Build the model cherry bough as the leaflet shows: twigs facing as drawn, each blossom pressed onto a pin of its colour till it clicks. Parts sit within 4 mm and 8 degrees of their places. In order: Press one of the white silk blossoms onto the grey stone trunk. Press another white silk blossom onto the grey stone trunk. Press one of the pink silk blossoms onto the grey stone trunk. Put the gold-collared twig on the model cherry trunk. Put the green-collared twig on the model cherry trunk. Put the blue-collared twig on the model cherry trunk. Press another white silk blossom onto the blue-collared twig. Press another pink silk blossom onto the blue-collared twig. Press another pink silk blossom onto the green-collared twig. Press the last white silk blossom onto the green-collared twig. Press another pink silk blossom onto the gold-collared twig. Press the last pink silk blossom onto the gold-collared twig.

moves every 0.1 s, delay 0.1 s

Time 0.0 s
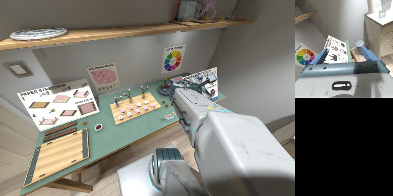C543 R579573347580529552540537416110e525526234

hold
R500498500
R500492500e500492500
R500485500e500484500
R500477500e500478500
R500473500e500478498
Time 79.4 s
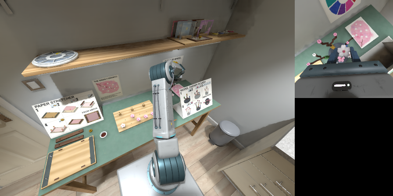C543 R567634458504581559600502491039e522560352

R529518537501504500500
R521525533501503500500
R514526525501502500500
R507522517
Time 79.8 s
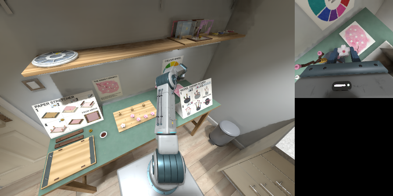C543 R576643471507581558599502486039e530578362

R503514510
R501508506
R500504503
hold
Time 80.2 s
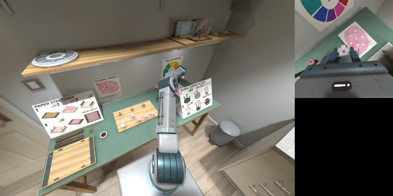C543 R577648474507580559599502486039e533584363

R500501500
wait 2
R500501500
R501503499
R501505499
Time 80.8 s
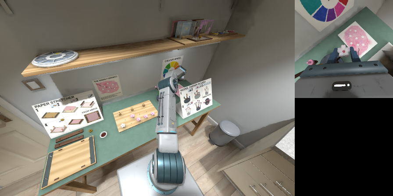C543 R577648474507580559599502486039e533584364

R501506500
R500506500
R500506500
R500506500
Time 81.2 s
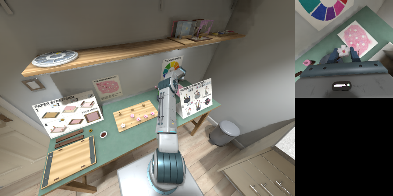C543 R578651474507580559599502486039e533585364

R500506500
R500505500
hold
hold
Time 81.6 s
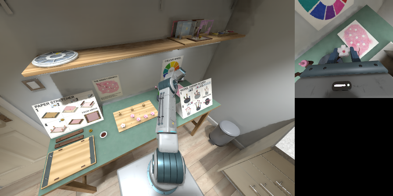C543 R578652474507580559599502486039e533586364

R500500500
hold
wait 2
R500500500500500500514
hold
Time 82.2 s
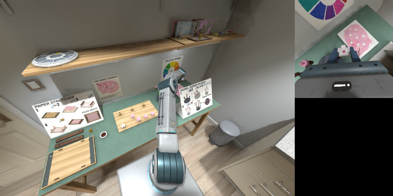C543 R578652474507580559599502486041e533586364

hold
hold
R500498499
R499491495
R496482490500499500500
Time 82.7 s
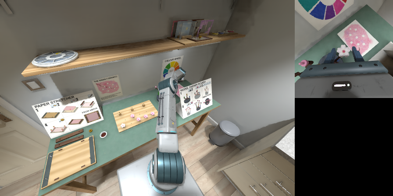C543 R578651474507580559599502486053e533584364

R490470480500497500500
R483465471500496500500
R474467462501494500500
R467476457501493500500
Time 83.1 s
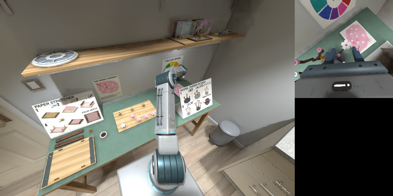C543 R572639463504580560600502491053e526566356

R462486453501491500500
R461494452500491500500
R461502452500490501500
R461508453500489501500
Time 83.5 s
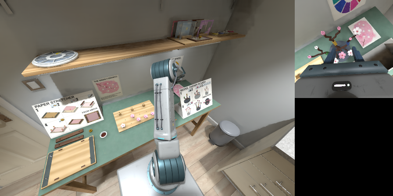C543 R557635444497579562600501503053e520547342

R462515454501489500500
R463521454501489500500
R464527456501489500500
R466531459501489501500
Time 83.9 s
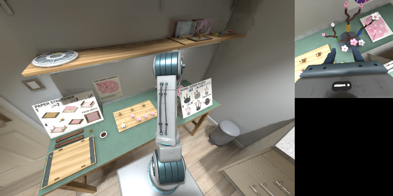C543 R542643426488578562598501518053e523537331

R468535461501489500500
R469538462501490500500
R470541464501490500500
R471543466501490500500
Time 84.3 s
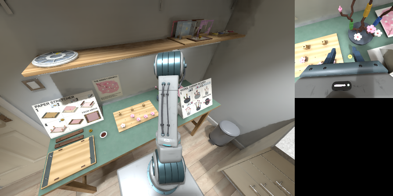C543 R529658410479577561595501532053e521538332

R473544467501491500500
R475545470501492500500
R477545475501494500500
R480543482500495500500
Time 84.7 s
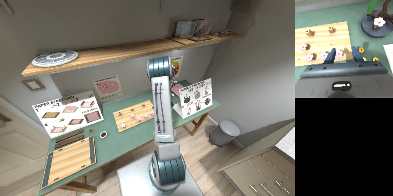C543 R519676398473576559591500542053e514548343

R486535491500497500500
R492526497
R496516501e489518511
R498509502e488512506
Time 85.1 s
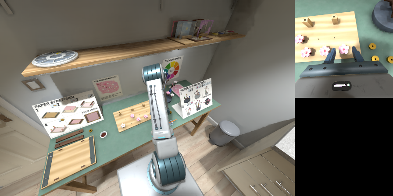C543 R515687396471576559590500544053e509559350

R499504502e488508503
Re491505501
hold
R500500500
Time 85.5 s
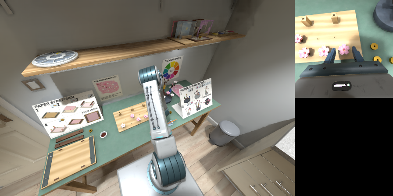C543 R515688396471576559590500544053e505561351

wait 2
R497506505500499501500
R495511509
R496514508
R498512504
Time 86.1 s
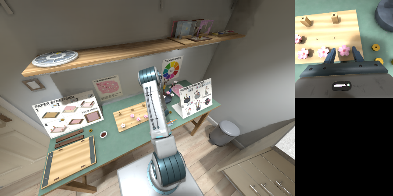C543 R514691399470575558589501545053e505564353

R500508500
hold
hold
R500499500500500500460
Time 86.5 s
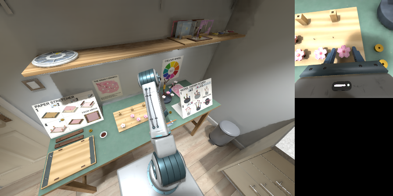C543 R513694399470576558589501545053e504566354

R500499500500500500460
R500500500500500500461
hold
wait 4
R500491500
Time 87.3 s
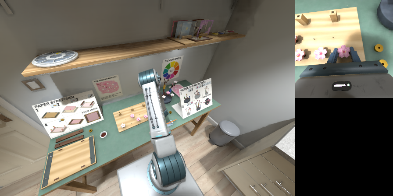C543 R513694399470576558589501545039e504566354

R500481501
R503469504500502500500
R506462510500504500500
R511458521500506500500
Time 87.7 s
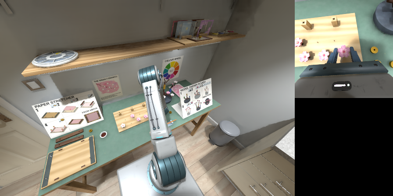C543 R515683401471575559590501543039e506557348

R516458530500508500500
R521459537500509500500
R523461540500510500500
R525464540500511499500
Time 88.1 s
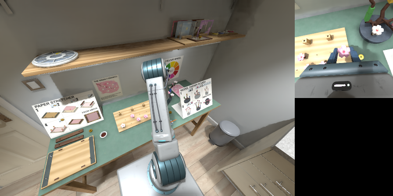C543 R522667415478575562595501532039e512546340

R527466540500512500500
R530467540500513500500
R532468540500513500500e523496498
R533470540501513500500e523499501
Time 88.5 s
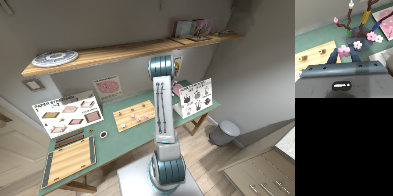C543 R533653431489576564599501515039e520543338

R536472540501512500500e515505505
R538476539500512500500
R539478538500512500500
R541481537500511500500
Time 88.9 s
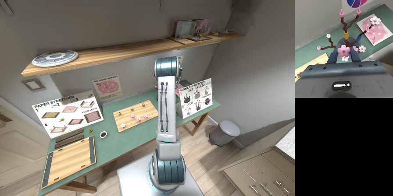C543 R548643447500575566600501498039e522547342

R544484536500510500500
R542490533500508500500
R536496530501506500500
R526504523
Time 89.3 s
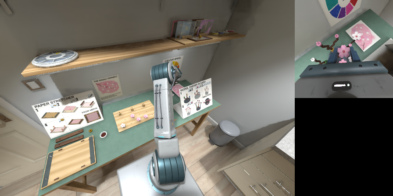C543 R564638461507576565599501487039e522559352

R516509516501502500500
R506509509
R501506505
R500503502
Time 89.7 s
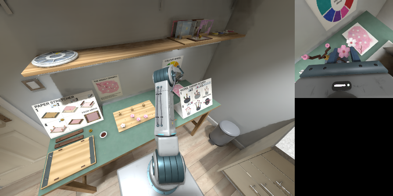C543 R568642465508575566599502486039e524565356

R501503501
hold
hold
hold
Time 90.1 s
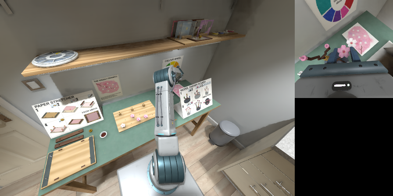C543 R569642466508575566599502486039e524566356

hold
R500501500
R500502500
R500503501
R501503501
R500504501
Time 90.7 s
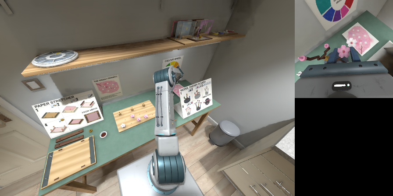C543 R569644466508575566599502486039e525566356

R500505500
R500506500
R500507500
R500507500
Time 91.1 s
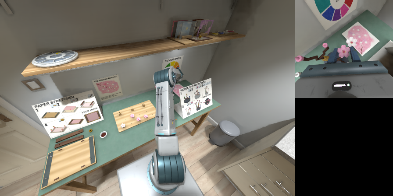C543 R569646466508575566599502486039e525567357

R500506499
hold
R500504500
R500504501499500500500
